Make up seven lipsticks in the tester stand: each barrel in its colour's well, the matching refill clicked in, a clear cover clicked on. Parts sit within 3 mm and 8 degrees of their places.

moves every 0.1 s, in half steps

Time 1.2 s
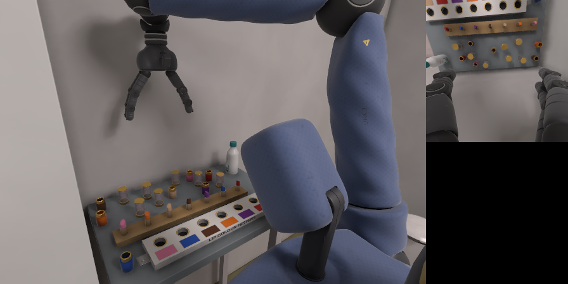C521 R463540421500600500411500454152t500408677i515590678m485590678e567476381

R498498498
R499498496
Re505496519
R500500498e511490532
R500500498e515484543
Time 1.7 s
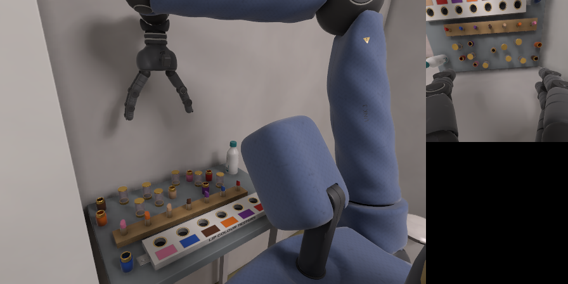C521 R463540421500600500411500454152t500408677i515590678m485590678e568474384

Re516482549
Re515480551
Re513478551
Re513478553
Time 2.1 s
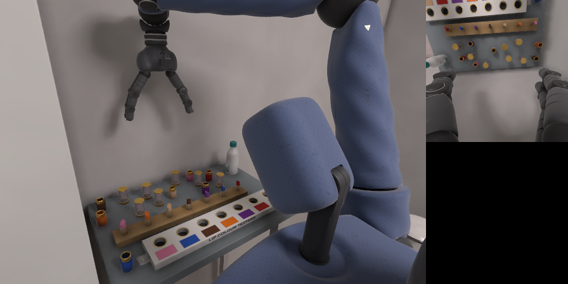C521 R463540421500600500411500454152t500408677i515590678m485590678e572470394

Re512478549
Re511480543
R499496496e508482538
Re505486531
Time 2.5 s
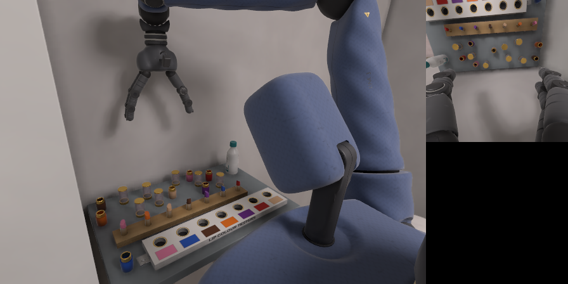C521 R463540421500600500411500454152t500408677i515590678m485590678e574465403

R500496498
R500496498e502496513
hold
hold
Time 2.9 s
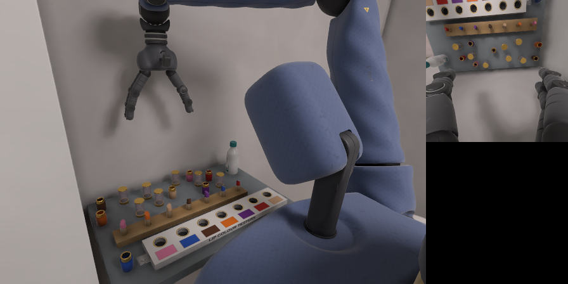C521 R463540421500600500411500454152t500408677i515590678m485590678e575463405

hold
hold
B498500499
B488500497
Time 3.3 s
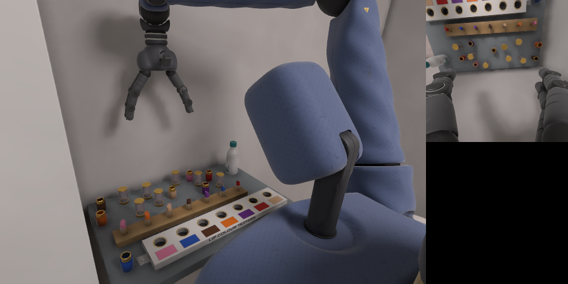C521 R463540421500600500411500455152t500408677i515590678m485590678e575463405

B473499493
B460499489
B454500487
B457500488
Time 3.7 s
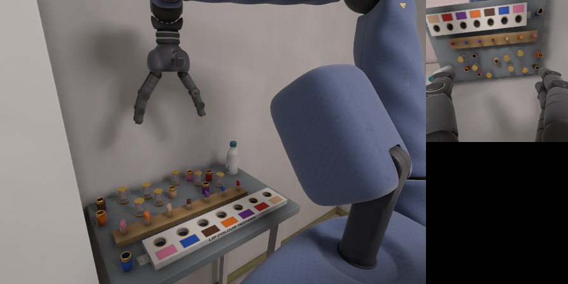C521 R475539408499600500410499457152t500408677i515590678m485590678e586463390

B467499491
B482499495
hold
hold
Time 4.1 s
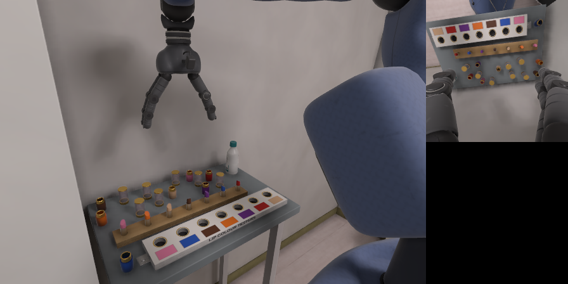C521 R480540402499600500409499459152t500408677i515590678m485590678e591463382

hold
hold
hold
hold
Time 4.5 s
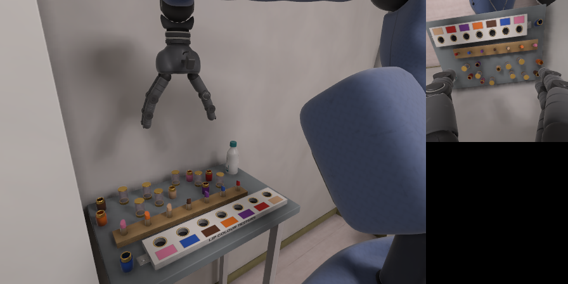C521 R480540402499600500409499459152t500408677i515590678m485590678e591463381

hold
R493508505500508500500t500506500i500494500m500494500e496500499
R490520510500516500500t500512500i500488500m500488500e494500499
R485542516500524500500e494506511
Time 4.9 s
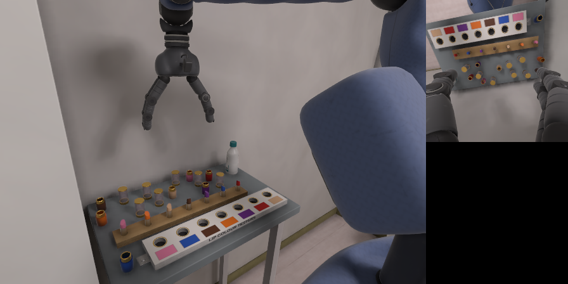C521 R479542404500600500407500464148t500414677i515584679m485584679e590463381

R482562521502532500500t500510499i500490499m500490499e491518537
R481578525502536500500t500507499i500489499m500489499e489534565
R482584523500536502500t500507500i500489500m500489500e487544577
R482586521500534502500t500506500i500488500m500488500
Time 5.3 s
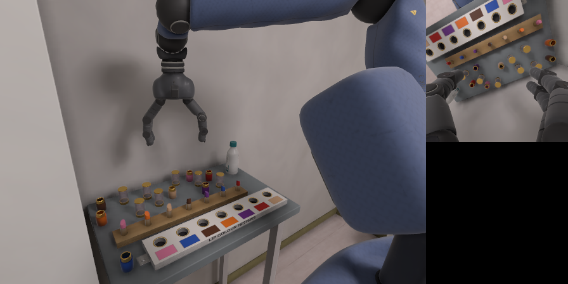C521 R475559410500600500400500490122t500425676i515570678m485570678e588469392

R485584518500534500500t500507500i500487500m500487500
R485584516500534500500t500507500i500488500m500488500
R485584518502534500500t500508500i500488500m500488500e483548564
R487576516502536500500t500508500i500488500m500488500e483542552
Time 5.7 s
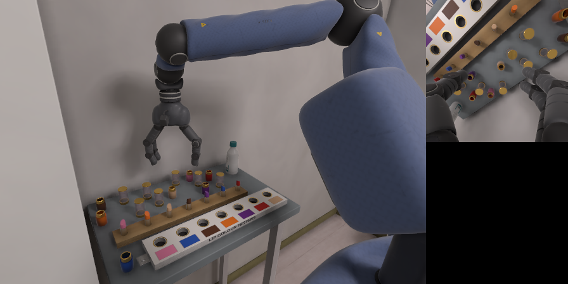C521 R472579415500600500401500517100t500433677i515556678m485556678e583480407

R490564512500534500500t500509500i500488500m500488500e486540546
R492544509500526502500t500509500i500488500m500488500
R495526505502520502500t500510500i500488500m500488500
R498510502502510500500t500510500i500488500m500488500
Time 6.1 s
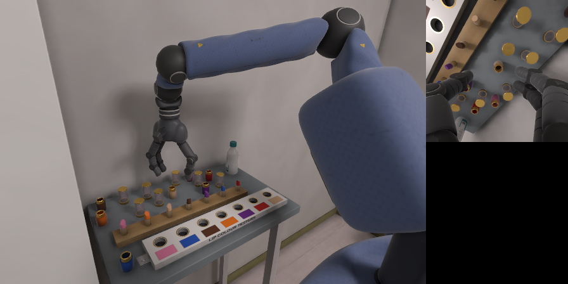C521 R470590418500600500408500538076t500444677i515542678m485542678e581487415

Rt500511500i500488500m500488500
Rt500512500i500489500m500489500
R498498498500500500500t500512500i500495500m500495500
Rt500512500i500496500m500496500
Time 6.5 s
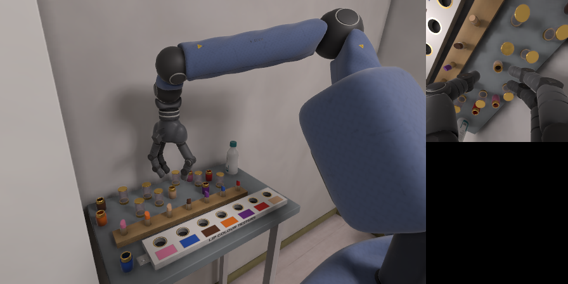C521 R470590418500600500408500539050t500458677i515530678m485530678e580487415

Rt500512500
Rt500503499i500496499m500496499
Rt500501500i500499500m500499500
Rt500503500i500498500m500498500
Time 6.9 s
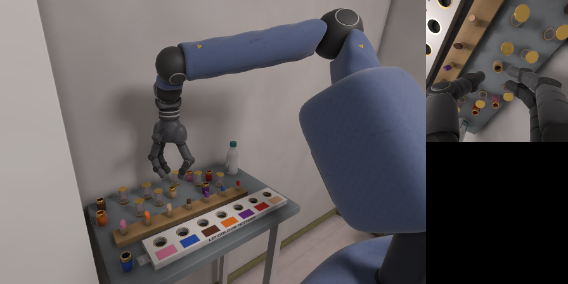C521 R470590418500600500408500539039t500466676i515527678m485527678e580487415

Rt500513497i500493498m500493498
Rt500501500i500501500m500501500
Rt500501500
Ri500504501m500504501
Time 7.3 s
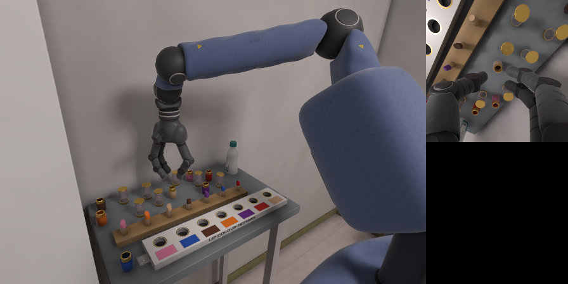C521 R470590418500600500408500539034t500470676i515527677m485527677e580487415

Rt500500501
R499496496
R499496494
hold
hold
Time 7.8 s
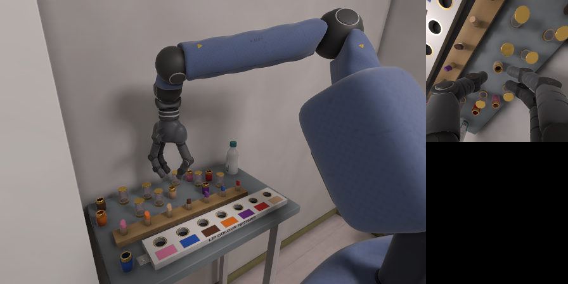C521 R470590417500600500408500539034t500471677i515527678m485527678e580487415

R500510498
R500522500
R498536500
R498542498e493520519
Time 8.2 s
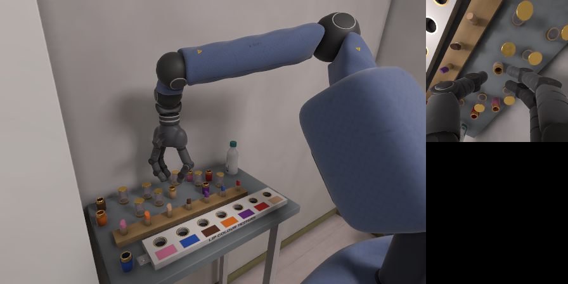C521 R470595417500600500408500539034t500471677i515527678m485527678e580489418

R499544496e493520519
R499540496t500505500i500497501m500497501e492522521
R500532498i500496501m500496501e495520517
R500518498t500505500i500495500m500495500
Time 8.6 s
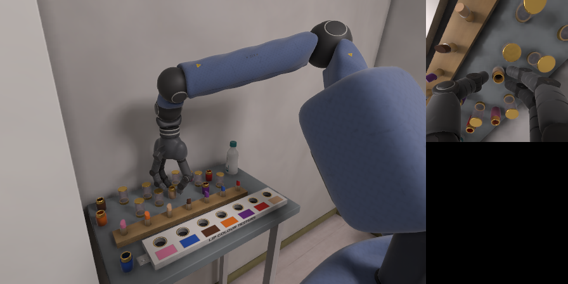C521 R470604417500600500408500539029t500474677i515526678m485526678e578493421

R498508498t500505500i500494500m500494500
Rt500505500i500494500m500494500
Rt500505500i500495500m500495500
Rt500502500i500494500m500498500
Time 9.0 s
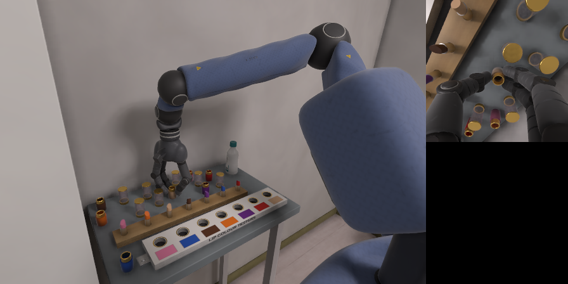C521 R470606417500600500408500539019t500479677i515520679m485520679e578494422

Ri500498499m500498499
Rt500505498i500497498m500496498
Rt500508497i500495498m500493498
Rt500507497i500496498m500495498
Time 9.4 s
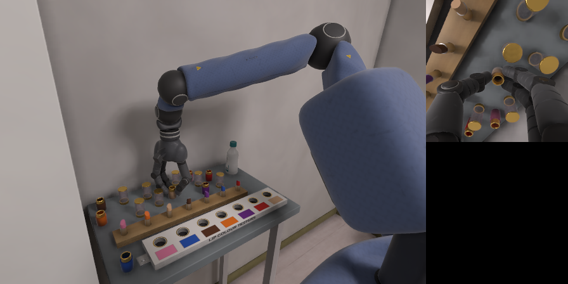C521 R470606417500600500408500539017t500479677i515519678m485519678e578494422

R501496496
R500484498
R498470498i500495499
R498458498t500506498m500494499
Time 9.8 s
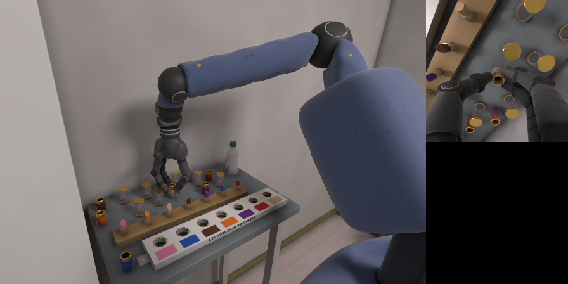C521 R470602417500600500408500539017t500480676i515519678m485520678e579493421

R504450499
R527450499i500495498m500494498e531476483
R551456497t500507498e557476490
R575468499e579486500
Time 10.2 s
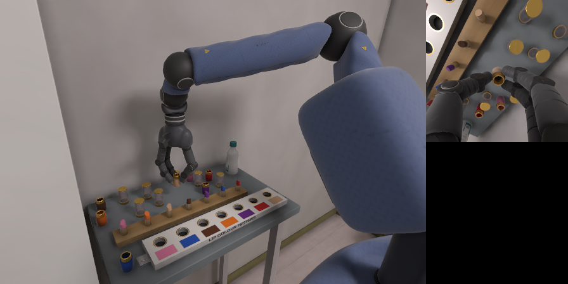C521 R476592417500600500408500539017t500480676i515519678m485519678e587487417

R589478499500500500500i500495498m500494498e592494506
R595484500500500500500t500508497i500494498e599498505
R595486500502500500500e599500503
R596490499e599506501
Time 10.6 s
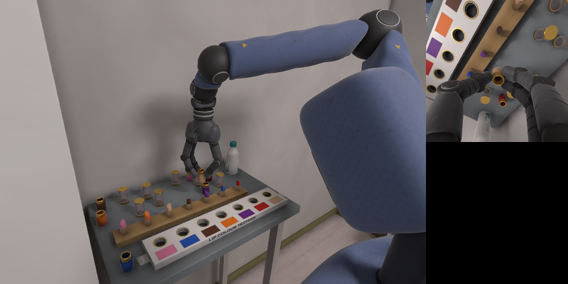C521 R497589418498600501408498539016t500480676i515518678m485519678e609486418

R596492499500500500500e600508499
R596494499e600512497
R595494500500500500500e599514493
R595498500e599518491
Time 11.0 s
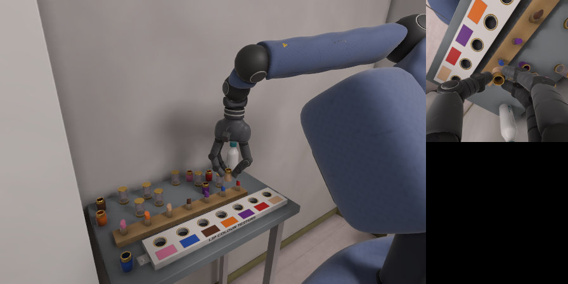C521 R516588417497600501408496539016t500480676i515518678m485519678e632489416

R596500499500500500500e597522491
R596506499e597528489
R593512500e595532488
R581520500500500500500e583536492
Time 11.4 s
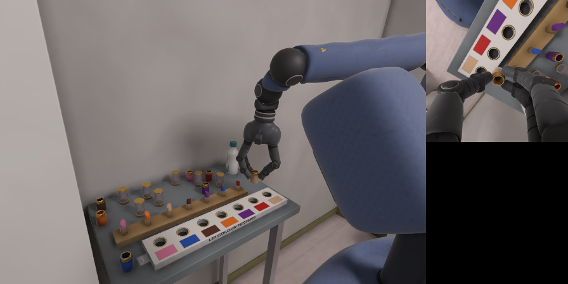C521 R541590417495600501408495539016t500480676i515518678m485519678e654495413

R565526499
R539526499
R516522499502500498500
R503512496
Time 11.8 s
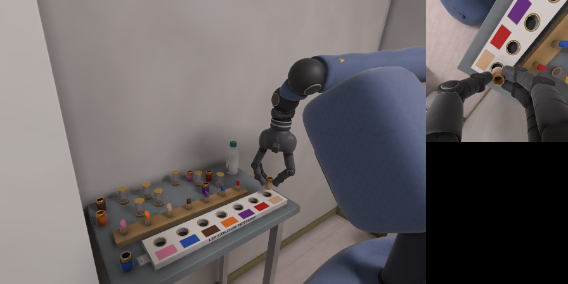C521 R551596418495600502408495539016t500480676i515518678m485519678e664501413

hold
hold
hold
R498500500500500498500
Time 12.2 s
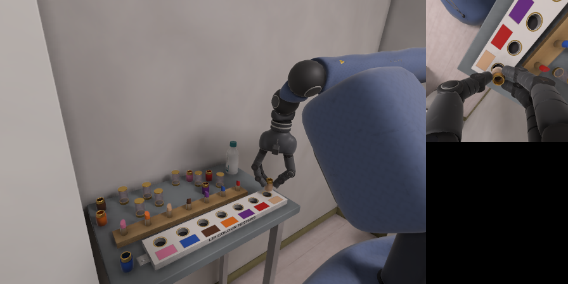C521 R551597417495600502408495539016t500480676i515518678m485519678e664501413

R494502499501500494500
R494504499501500494500
R496506497
R501508496
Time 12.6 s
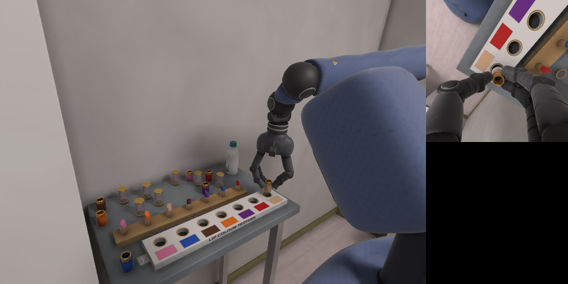C521 R550598418498600503408498539016t500480676i515518678m485519678e660499414

R500508498
R498508498
R498510498
R498510498
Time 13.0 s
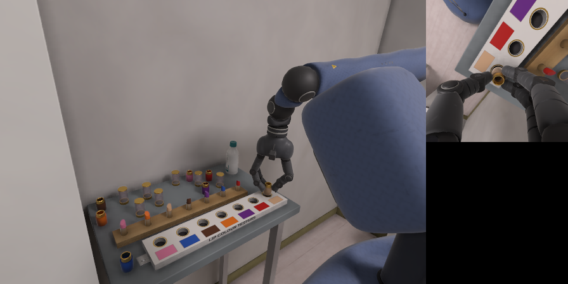C521 R550601418498600503408498539016t500480676i515518678m485519678e660501416

R498508498
R498508498e504504501
R501508496
R501506496
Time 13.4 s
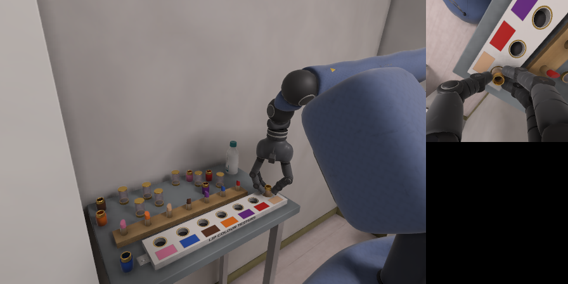C521 R550604418498600503408498539016t500480676i515518678m485519678e660501416

R498508498
R498510498
R498506498
R498496498
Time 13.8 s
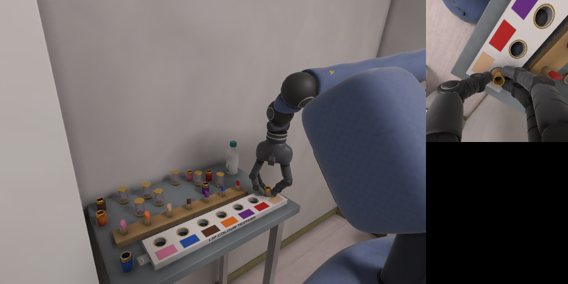C521 R550605418498600503408497539016t500480676i515518678m485519678e660502417

R500496498
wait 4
Rt500506498i500496499
Rt500502499i500498499m500498499
Rt500499500i500501500m500501500
Rt500498500i500502500m500502500
Rt500497500i500503500m500503500
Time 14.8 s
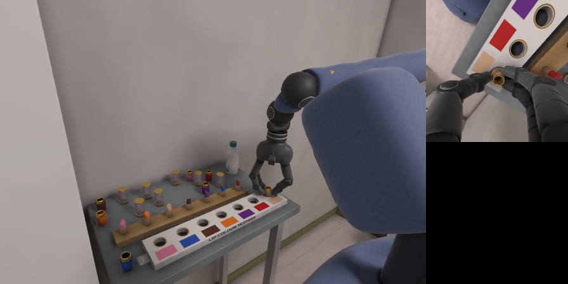C521 R550605418498600503408497539020t500478676i515520678m485521678e660502417

Rt500496500i500504500m500504500
Rt500495500i500506500m500506500
Rm500504500
Ri500503500
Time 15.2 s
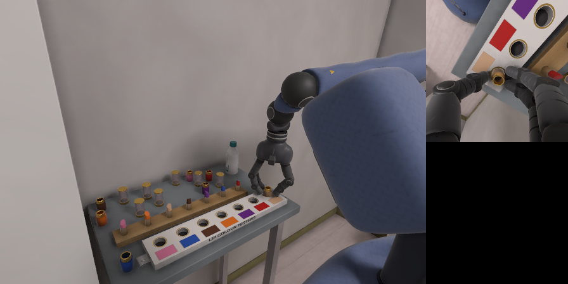C521 R550605418498600503408497539031t500473676i515526678m485526678e660502417

hold
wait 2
R499490496t500498500i500502500m500501500
R499480496
R500468498
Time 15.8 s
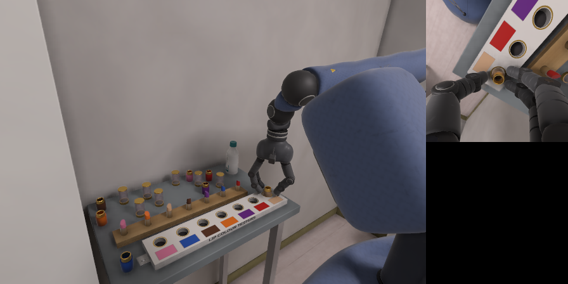C521 R550604418498600503408497539032t500472676i515527678m485527678e660501416

R494462499m500501500
R471464501500496500500
R444468504500490498500e451472500
R419472508500484498500e424466505
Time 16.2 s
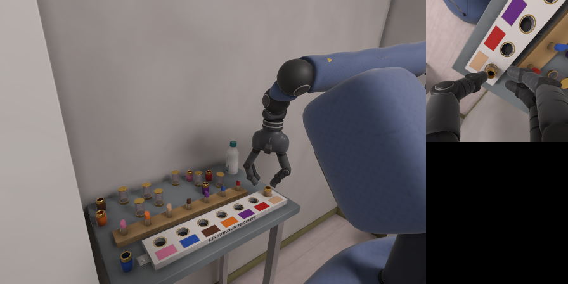C521 R544595419498600503406498535034t500471676i515528678m485527678e654497415

R401476509500480500500e408470512
R395480510500478500500e402474513
R394482512500476500500e401478511
R394488512500478500500e401486511
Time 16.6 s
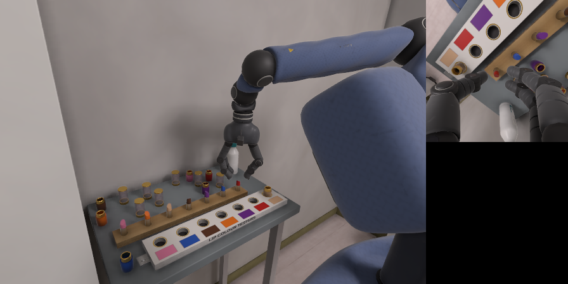C521 R525591421500600502402499521034t500471676i515528678m485528678e631489417

R395496510500478500500e401490509
R405510510500478500500e410500513
R421524509500478502500e426508515
R453530504500482502500
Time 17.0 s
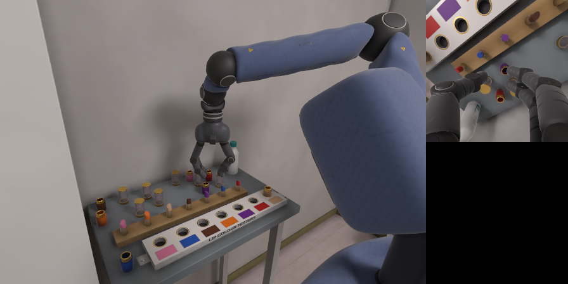C521 R503592424501600501400501504034t500471676i515528678m485528678e610488419

R482526501500488502500
R496516497
hold
hold
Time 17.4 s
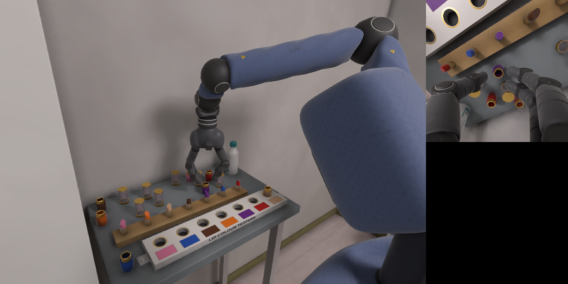C521 R498598425500600500400500497034t500471676i515528678m485528678e607490421

hold
R498508498
R498520498
R498528498
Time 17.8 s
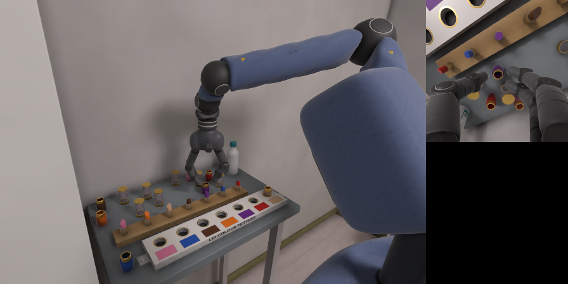C521 R498600425500600500400500497034t500471676i515528678m485528678e607491422

R500528498t500504500i500496500m500495500
R500522498t500505500i500495500m500494500
R498514498i500495500
Rt500505500i500495500m500494500
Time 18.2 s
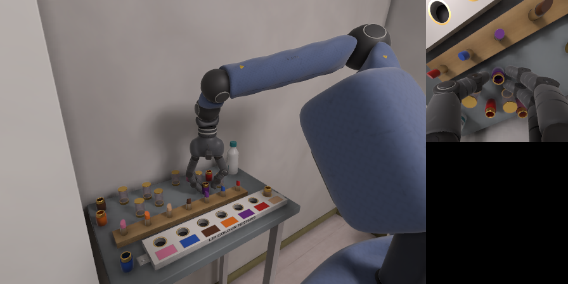C521 R498605425500600500400500497026t500475676i515524678m485523678e606494425

Rt500505500i500495500m500494500
R500498498t500505500i500495500m500494500
R500498498t500499500i500495500m500499499
Rt500499500i500495500
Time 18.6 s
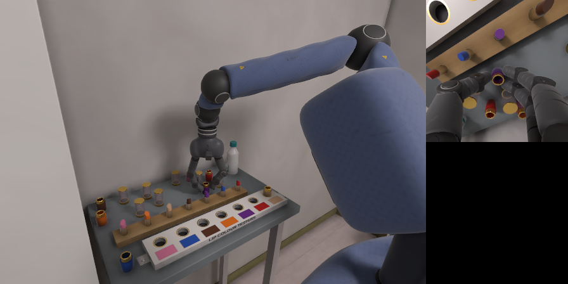C521 R498606425499600500400499497019t500478677i515519678m485519679e606494425

Rt500503499i500499499m500496499
Rt500508498i500499499m500494499
hold
R498496498t500507498i500497499m500494498
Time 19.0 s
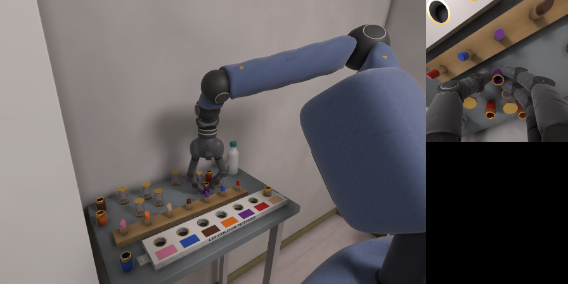C521 R498606425500600500400500497017t500479677i515519678m485519679e606494425

R498488498i500496499e499492492
R500478498m500493498
R501468496
R501460496500498500500
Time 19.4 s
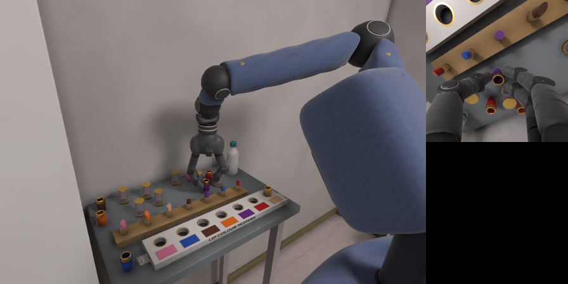C521 R498602425499600500400499497017t500479677i515519678m485519679e607492423

R503450494500492500500
R510444488500488500500i500496498m500493497
R530446469500482500500t500507497e540474470
R549454452500476502500e562476470
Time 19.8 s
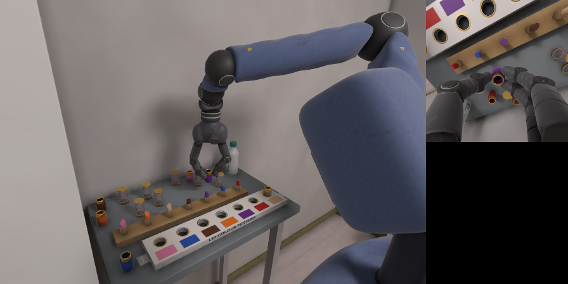C521 R502591422499600500401499487017t500479677i515518678m485518678e612486417

R561468440500472502500i500496499e573488478
R566486438500472502500t500508498i500495499m500492498e573500486
R564504438498472502500e570508494
R561516440498472500500m500492497e565514499
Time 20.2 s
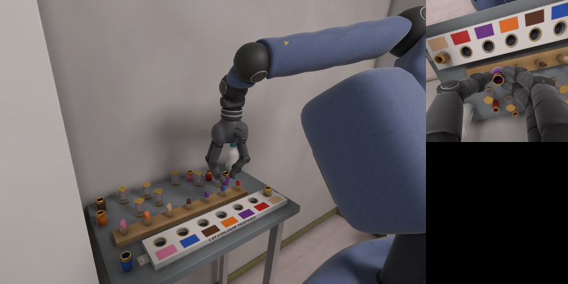C521 R516587408497600500406497467017t500479677i515518678m485518679e629485413

R549530450498474500500t500508497e551520509
R535540463498474502500e536524516
R520538481498478500500e519522520
R506526491498486500500e507518516
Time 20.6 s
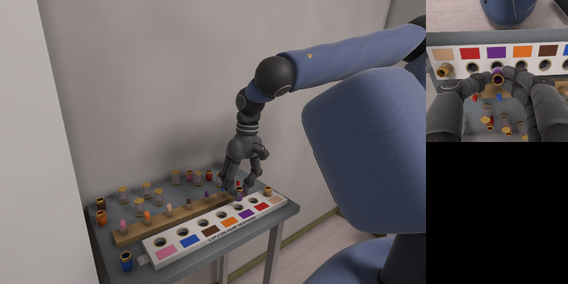C521 R524595401496600499414496449016t500479677i515518678m485518678e636489415

R501512496498492500500e505510509
R500502498
hold
hold
R498498498
